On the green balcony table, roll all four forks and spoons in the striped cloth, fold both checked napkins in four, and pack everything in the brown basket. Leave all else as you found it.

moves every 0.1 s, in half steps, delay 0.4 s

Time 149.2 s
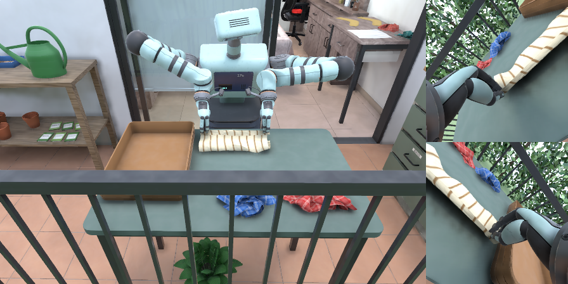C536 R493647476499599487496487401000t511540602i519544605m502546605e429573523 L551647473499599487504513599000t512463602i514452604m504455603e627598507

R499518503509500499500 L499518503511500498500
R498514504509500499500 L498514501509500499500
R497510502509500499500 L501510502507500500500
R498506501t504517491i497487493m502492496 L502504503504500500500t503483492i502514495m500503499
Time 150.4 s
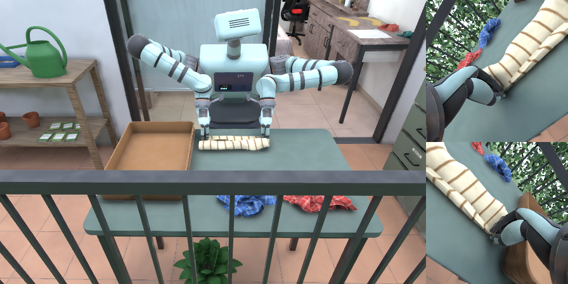C536 R492656478500600500496500400003t512532604i518548605m503548605e430576520 L551656475500600500504500600004t513469604i517452605m503452605e626601505

R500496507t500498500i500502500m500502500 L499496505t500502500i500498500m500498500
R500490507t500496500i500504500m500504500 L500490507t500504500i500496500m500496500
R500484507i500503500m500503500 L501484509t500502500i500498500m500498500
R500478504t500496500i500504500m500504500 L501478506t500504500i500496500m500496500
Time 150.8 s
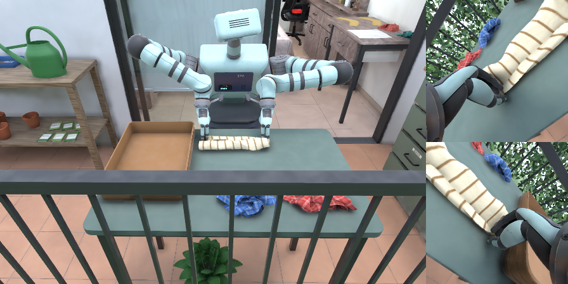C536 R492656479500600500496500400011t513527604i518551605m504551605e430576520 L551656476500600500504500600011t513473605i518449605m503449605e626601505

R501474502t500498500 L501474502t500502500i500498500m500498500
R501470497t500497500i500503500m500503500 L499468498t500504500i500496500m500496500
R500464496 L498464497t500502500i500498500m500498500
R499460494t500496500i500503500m500503500 L499460494t500504500i500496500m500496500
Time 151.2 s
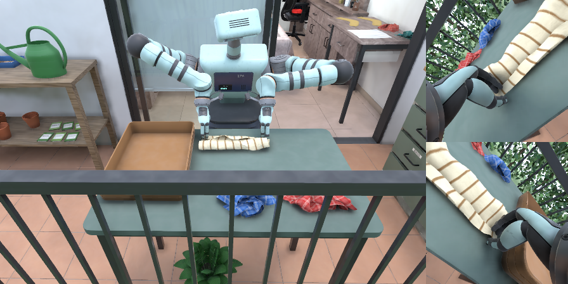C536 R492654480500600500496500400019t513524604i518555605m503555605e429575522 L551654477500600500504500600018t513476605i518445605m503445605e626599506

R498460492 L499460491
R500472496 L499472494i500498500
hold
hold
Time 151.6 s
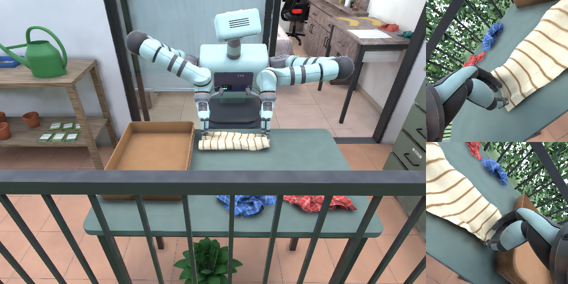C536 R492647479500600500496500400025t513521604i518558605m503559605e428572525 L551647476500600500504500600025t512480605i518442605m503442605e626596507

hold
hold
R484478496502500499500 L488492495t500502500i500498500m500498500
R468458488504500500500 L477488488
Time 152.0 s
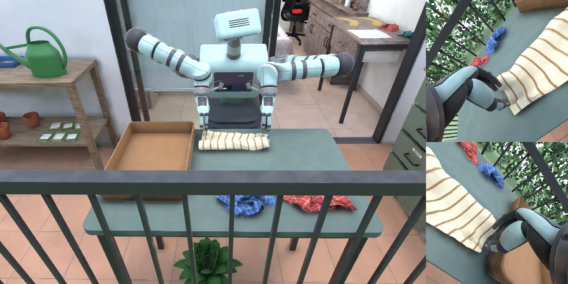C536 R492643477500600500496500400030t513518604i518560605m503560605e428571526 L551643475500600500504500600030t512482605i518439605m503439605e626594508

R461452488504500500500e469508522 L471488486t500505500i500495500m500496500
R461454488504500500500e470514520 L474488487t500502500i500498500m500499500
R463460489 L474490487t500505500i500495500m500495500
R466464489504500500500 L474494487t501502500i500499500m500498500
R468466488504500500500 L474492487t501506500i500494500m500494500
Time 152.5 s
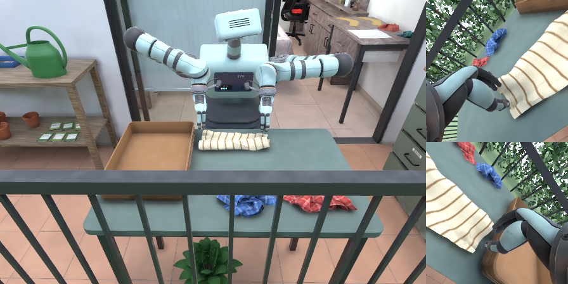C536 R488637476500600502496502400030t513518604i518560605m503560605e422572531 L548642473500600500504500600033t512483605i518438605m503437605e622593505

R469472490503500501500t500501500 L473494490t500502500i500499500m500499500
R470476492503502501500 L474498492t500505500i500495500m500495500
R470478492503502501500 L474500492t500502500i500498500m500498500
R472480491t500505500i500497500m500499500 L473500490t500504500i500496500m500496500
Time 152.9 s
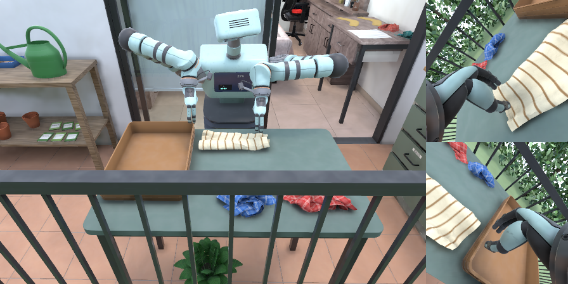C536 R480629473501600506496506400030t513518604i518560605m503560605e417573536 L542640469501600500504500600041t513487605i518434605m503433605e616593502

R473482493t500501500i500499500 L474502492t500502500i500498500
R472484495503500501500t500505499i500497499m500498499 L475504493t500504500i500497500m500497500
R475486496t500499500i500499500m500498500 L475506493i500497500m500497500
R475486493m500499500 L473508493t500503500i500497500
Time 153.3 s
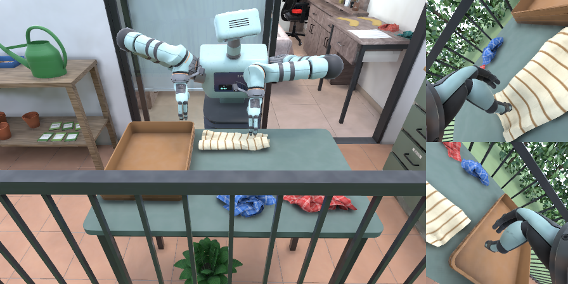C536 R473624470500600508495508400029t513519604i518560605m503560605e415574538 L536640467501600500504500600050t513492605i518429605m503429605e610593499

R476488495t500499501m500499501 L474510494t500503500i500497500m501497500
R476490495502500499500t500503500i500499500m500499500 L474510494
R477492497t500500501i500499500 L476510495
R488496500501500502500t500499500i501500500 L486506499501500502500m500499500
